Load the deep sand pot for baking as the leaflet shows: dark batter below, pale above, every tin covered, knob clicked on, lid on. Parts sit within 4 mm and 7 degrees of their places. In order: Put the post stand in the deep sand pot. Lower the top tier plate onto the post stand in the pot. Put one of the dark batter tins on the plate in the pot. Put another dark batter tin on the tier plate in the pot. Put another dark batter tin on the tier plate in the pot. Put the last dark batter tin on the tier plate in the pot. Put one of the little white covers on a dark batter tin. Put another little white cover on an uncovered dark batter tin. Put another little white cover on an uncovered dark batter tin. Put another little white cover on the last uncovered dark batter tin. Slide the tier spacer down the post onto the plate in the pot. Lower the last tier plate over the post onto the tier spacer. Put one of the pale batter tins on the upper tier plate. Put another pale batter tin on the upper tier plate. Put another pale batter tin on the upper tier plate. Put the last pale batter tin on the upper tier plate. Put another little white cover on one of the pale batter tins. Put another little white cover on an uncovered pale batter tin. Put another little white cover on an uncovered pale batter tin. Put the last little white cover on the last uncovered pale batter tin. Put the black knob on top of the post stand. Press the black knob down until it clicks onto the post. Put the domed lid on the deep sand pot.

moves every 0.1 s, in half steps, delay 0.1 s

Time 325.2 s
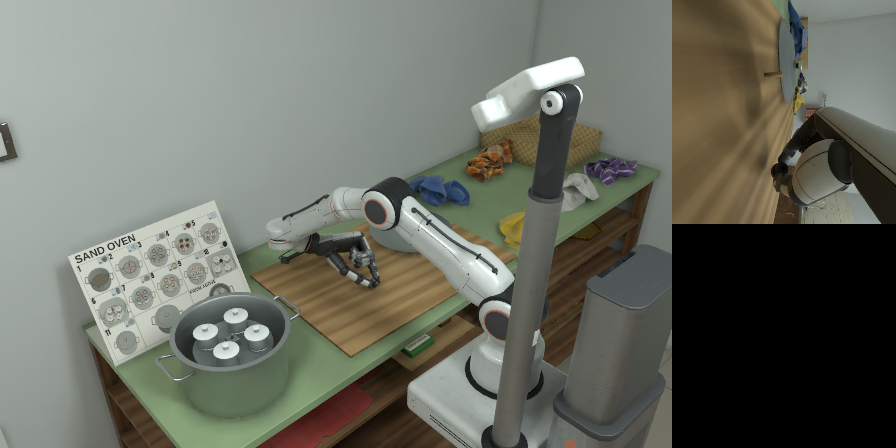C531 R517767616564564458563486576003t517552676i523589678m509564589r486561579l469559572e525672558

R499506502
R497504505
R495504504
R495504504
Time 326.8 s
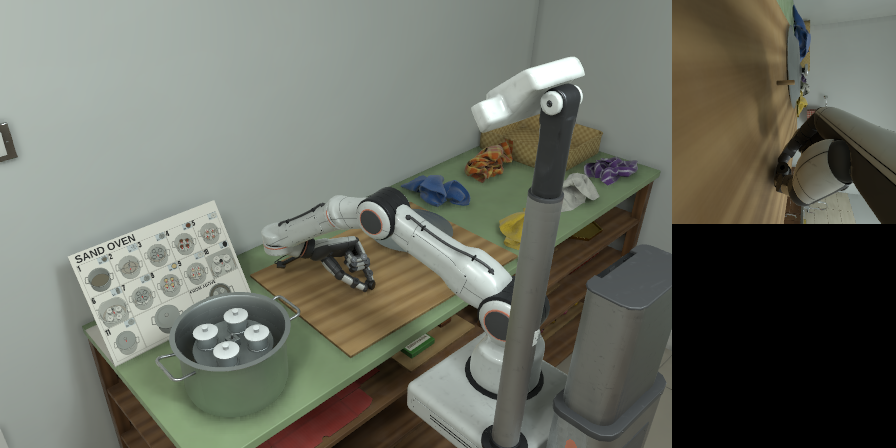C531 R514772618564564458563486576003t516552676i523589677m509564589r486561579l469559572e523678560

hold
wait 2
Rt502506499
R503500499t501502499i500497499
Rt500499500i500501500
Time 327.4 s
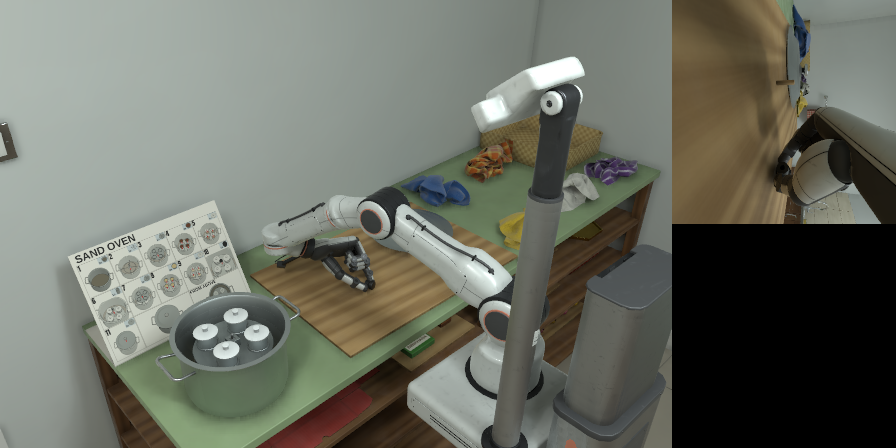C531 R514772618564564458563486576003t516552676i523589677m509564589r486561579l469559572e523678560

hold
Rt500498500i500502500
Rt500497500i500502500
Rt501494500i500505500m500500501r500500501l500500501
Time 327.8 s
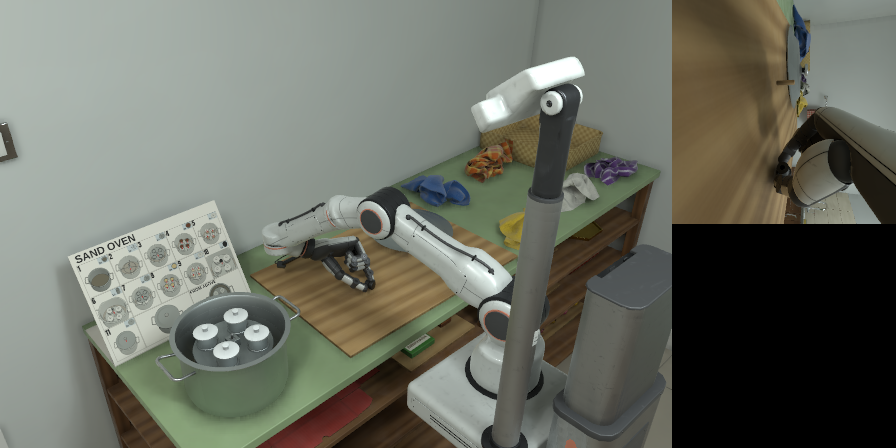C531 R514772618564564458564486576006t515550675i523591678m509564589r486561579l469559572e523678560

Rt504485501i500507500m500499507r500499502l500499502
Rt506484501i499505500m500499508r500497509l501497507
Rt508485501i499501500m499500508r500498506l501498505
Rt509488501m499500508l502497505
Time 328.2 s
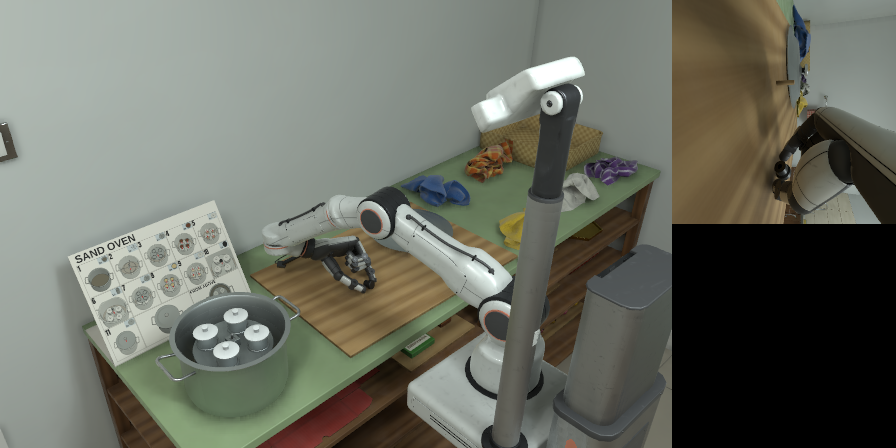C531 R514771618564564458563486576019t516540675i522598678m509563596r486558585l469557577e523678560

R505494496507498508500t510490502m500499507r500498505l501498504
R508488493516498522500t511491502m500498506
R512484490520498531500t511492502m500500503r500499504l500500503
R512486490521496534500t510494502m500500502r500500503
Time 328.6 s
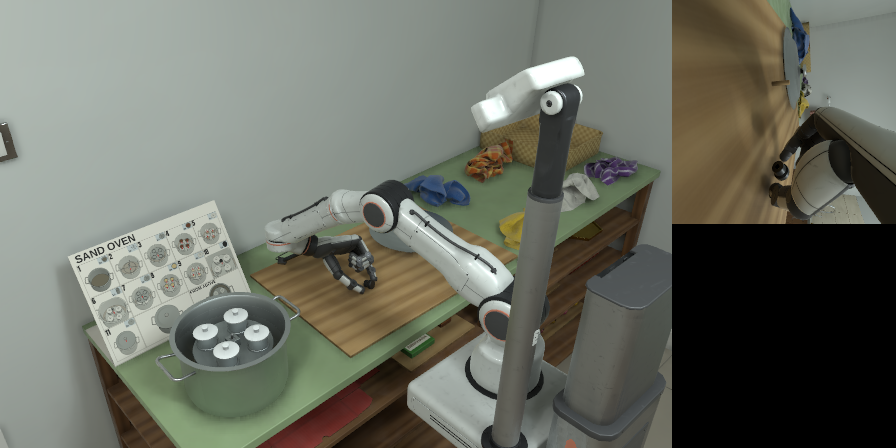C531 R515770618558573463564488576024t520534676i522597678m509561604r486556591l470554582e528666557

R509488491523496533500t508496502r500501502l500501502
R509488491523498533500
R511490492522498532500t506499501
R513494493522496532500t504500501
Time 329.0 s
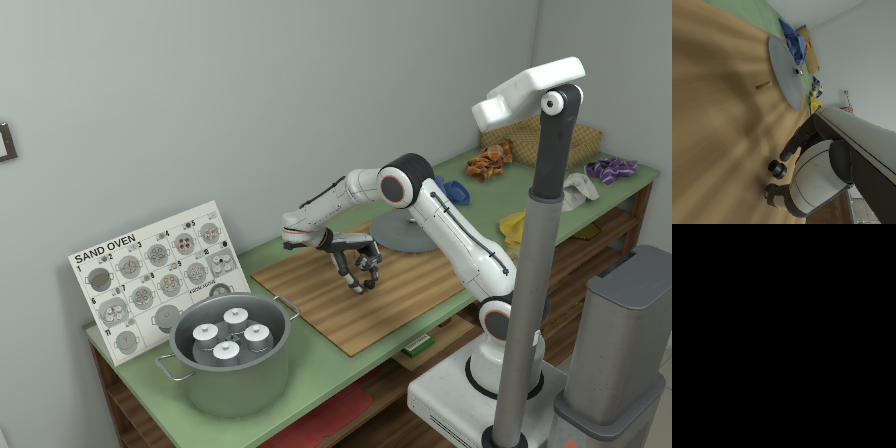C531 R516768617539589477564491576027t526531677i522597678m509562605r486557593l469555584e538648549

R513494493522496532500t501502500
R513494493520496531500t500503500
R515494492520496531500t497504499
R515494492520498531500t495504499
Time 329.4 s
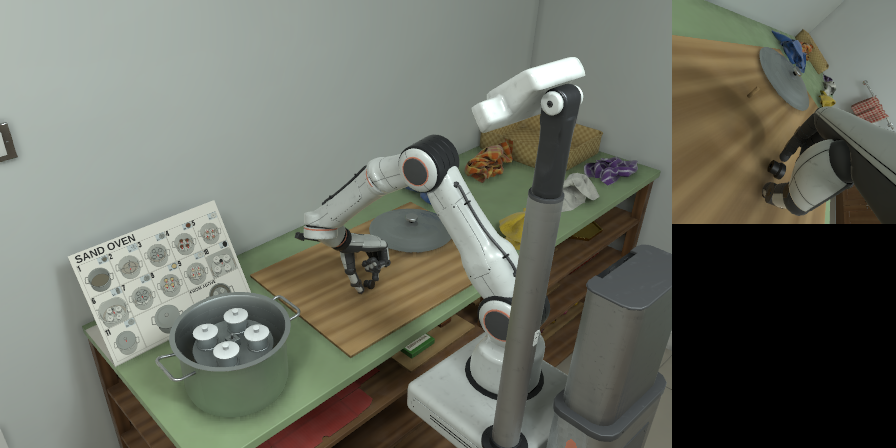C531 R517768617518598492563494578025t527533678i522597678m509562605r486557593l469555584e549636541

R513496493520498531500
R510496494520496531500t497502499
R510496494520496531500
R510498494520496531500
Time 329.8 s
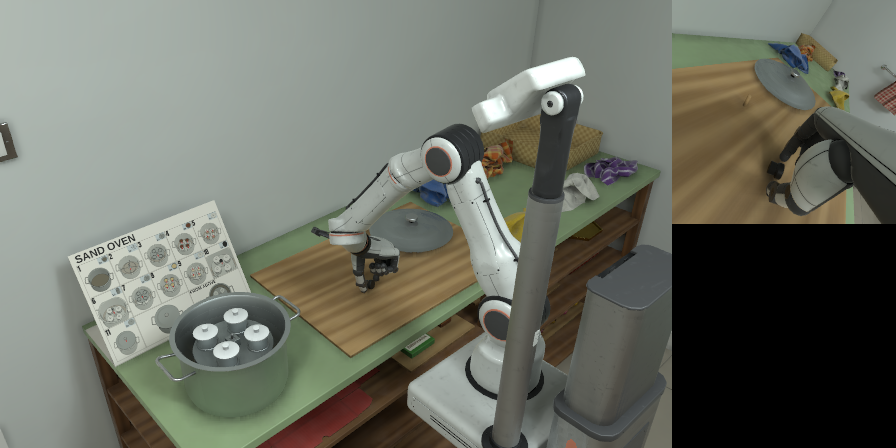C531 R518768617492599510561498579021t522537676i522597678m509562605r486557593l469555584e558629533

R510500494520496531500
R510500494518498530500
R507500495512500520500
R504498497504500509500
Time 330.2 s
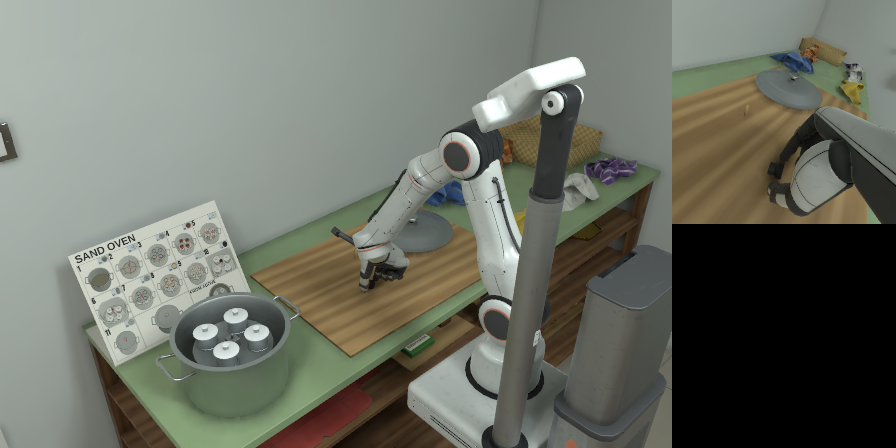C531 R519768616473594520560500580021t521537676i522597678m509562605r486557593l469555584e564626530

R500498500
hold
hold
hold
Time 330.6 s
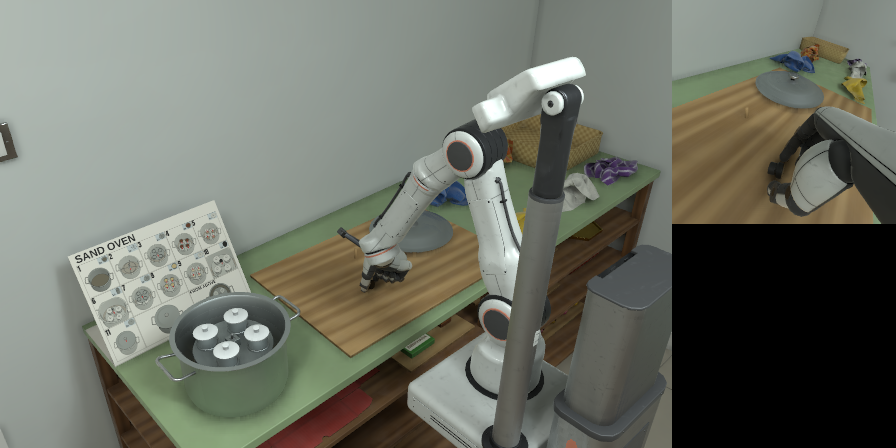C531 R518768616471593521560500580021t521537676i522597678m509562605r486557593l469555584e564626530

R498504508500498500500
R495508513502494501500
R494506511
hold
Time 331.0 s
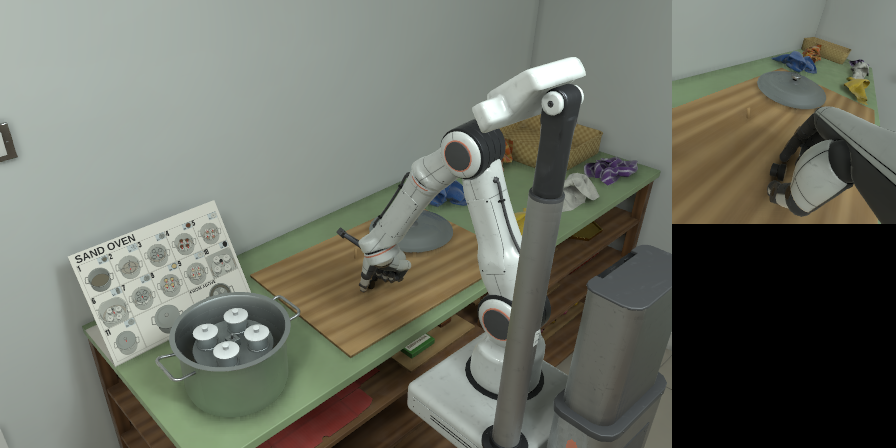C531 R517769618470593521558500582021t521537676i522597678m509562605r486557593l469555584e563627532

hold
hold
R503500499
R503504499
R503506499499500497500
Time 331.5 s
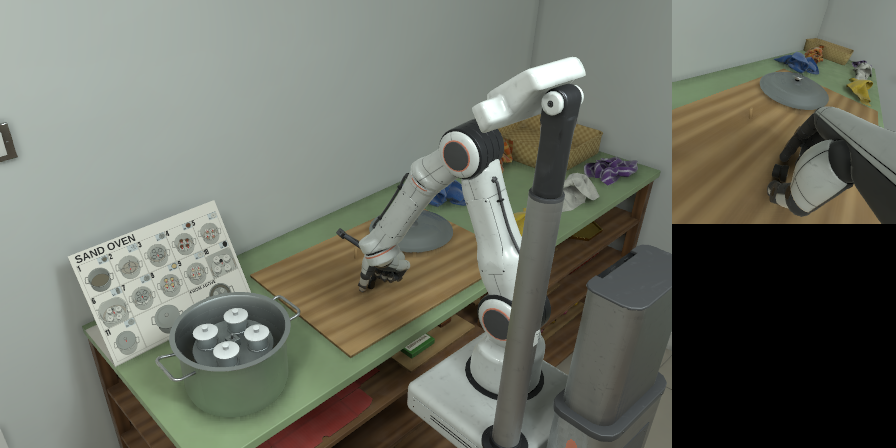C531 R517769618470593521558500582021t521537676i522597678m509562605r486557593l469555584e563627532

R503506499
R501498498500500500500
Rt499500501
hold
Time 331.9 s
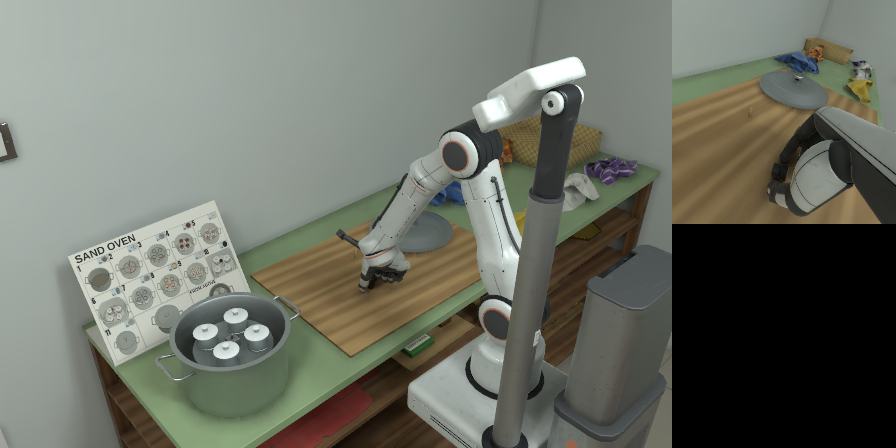C531 R517769618471593520558500582021t522537676i522597678m509562605r486557593l469555584e563627532

R502500501
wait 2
R498498499
R496498498t500504499
R496498498t500506499i499497500
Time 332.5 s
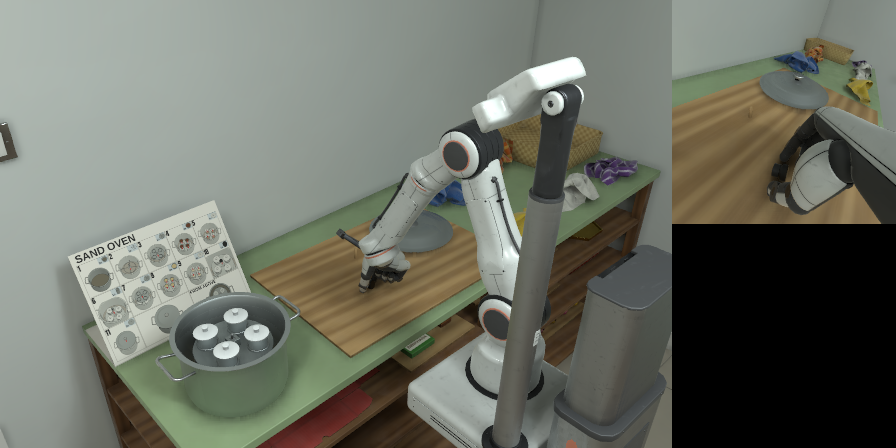C531 R517769618471593521558500582021t521537677i522597678m509562605r486557593l469555584e563627532

Rt500506500
Ri500497500
Rt500503500i500496500
Rt500504500
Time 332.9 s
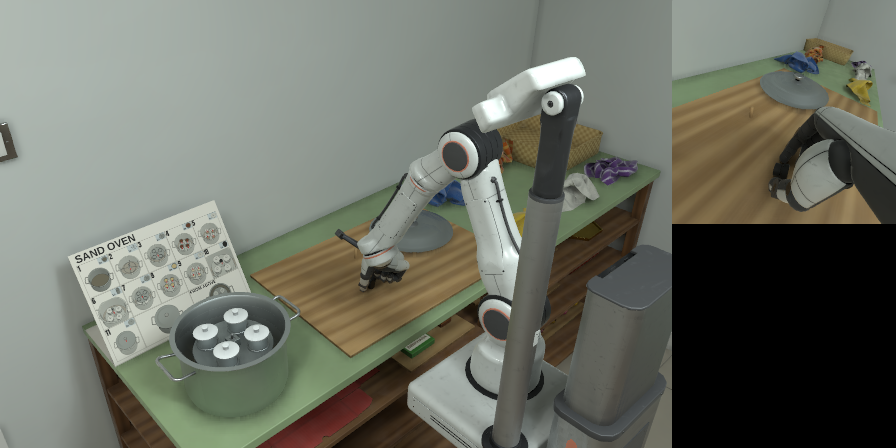C531 R517769618471593521558500582013t521543677i522594678m509562605r486557593l469555584e563627532

Rt500504500i500496500
Rt500504500i500496500
Rt500504500i500496500
Rt499504500i500495500
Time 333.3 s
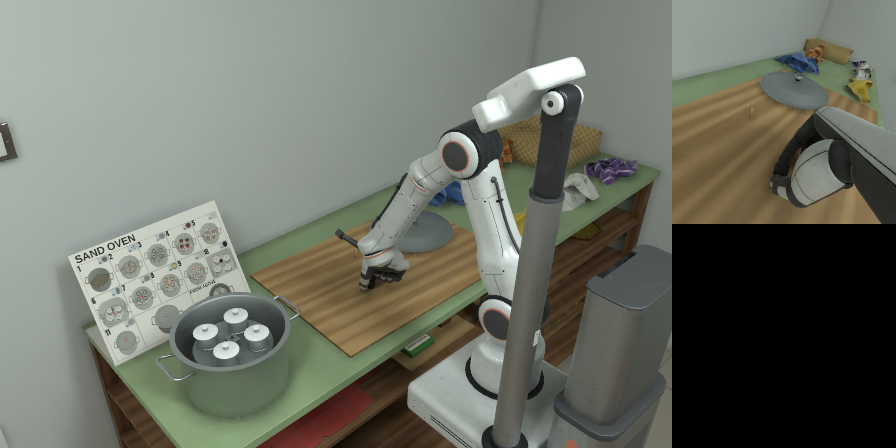C531 R517769618471593521558500582006t522548677i522589678m509562605r486557593l469555584e563627532

Rt499500500i500499500
Rt500503499i500497499m500500499r500500499
Rt501508497i501493498m500499495r500500496l501501496
hold
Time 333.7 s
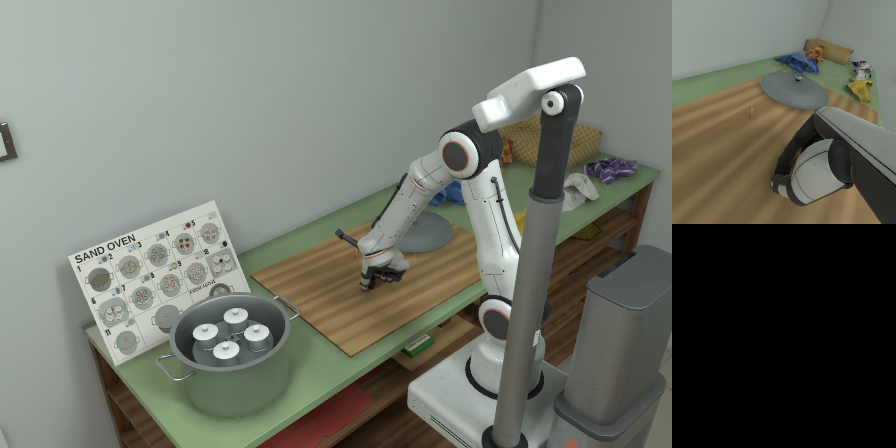C531 R517769618471593521558500582005t521549677i522588678m509562605r486557593l469555584e563627532

Rt501509498i501492498m500500495r500500496l501501496
Rt501508498m500500495r500500496l501501497
Rt501505499i501496499r500500496l501501497
Rm500500496r500501496l500501497
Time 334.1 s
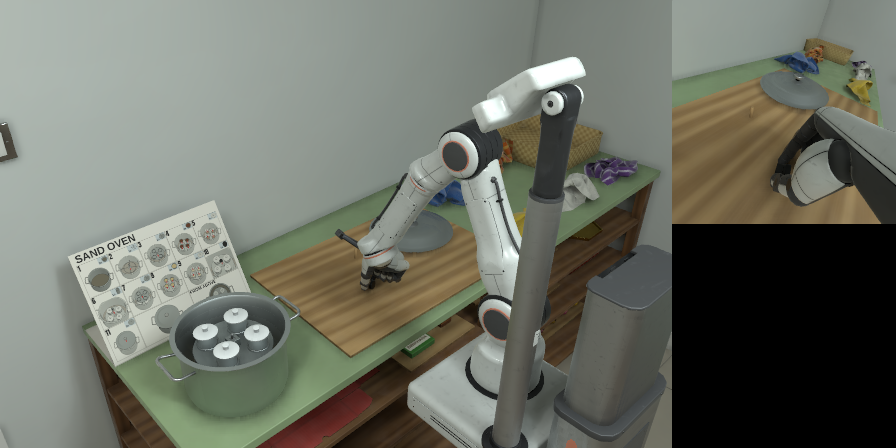C531 R517769618471593521558500582003t522550677i522587678m509561597r486557587l470557578e563627532

Rm500501496l500501497
Rr499502498
R500494500
R500488500499500497500
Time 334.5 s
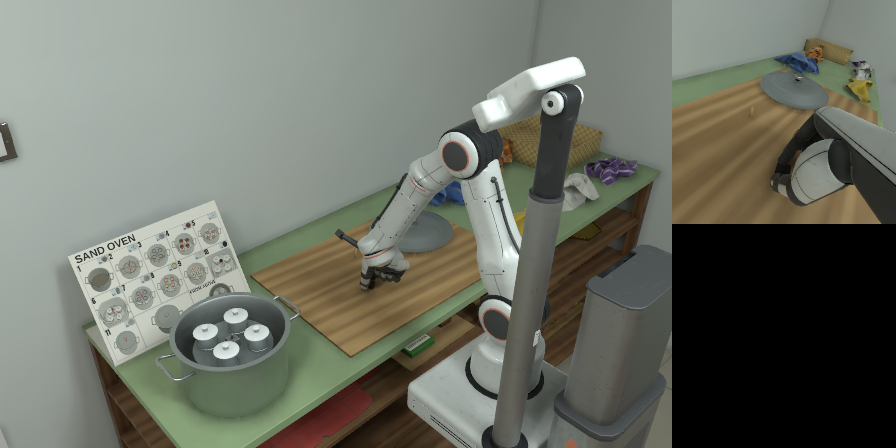C531 R517769618471593521558500582004t522550677i522588678m509562594r486559584l470558575e563627532

R498486504493500487500
R497488505484500478500
R494490506480500474500i500494498r500501499
R493492505479500471500t501507498m500501498r500501498l500500499
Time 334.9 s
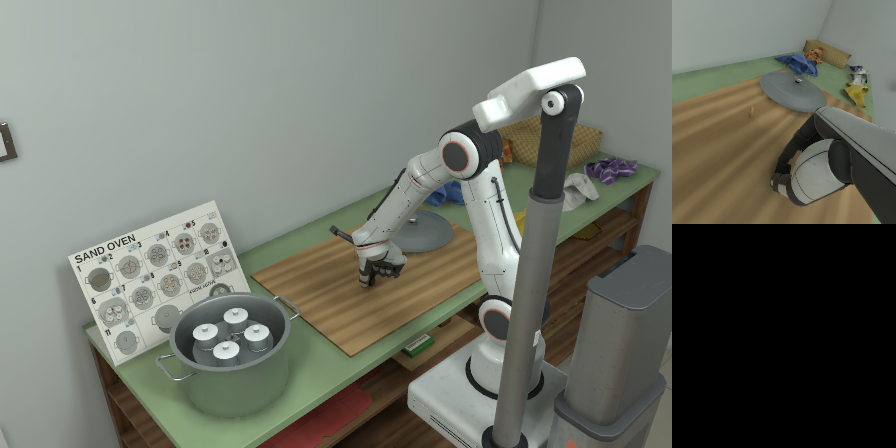C531 R516767618482597514558499582004t522550677i522588678m509563594r486559583l470558575e561628532

R493494505479500471500t501508498i501492498m500501497r500501497l500501498
R493498505479500471500t501509497i501492498m500501497r500501497
R494500506479500471500t501510497i501490498
R494502503479500471500t501511497i501490497m500500498l500500499
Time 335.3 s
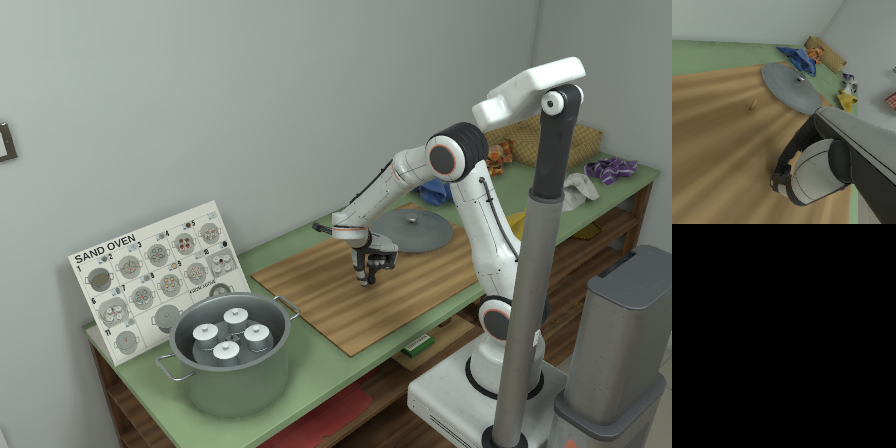C531 R516766619503600498558500582004t522550676i522587678m510564590r486560581l469559573e554632538

R494502503481500472500r499501499
R494500506481500472500
R494500506481500472500
R494502506479500471500
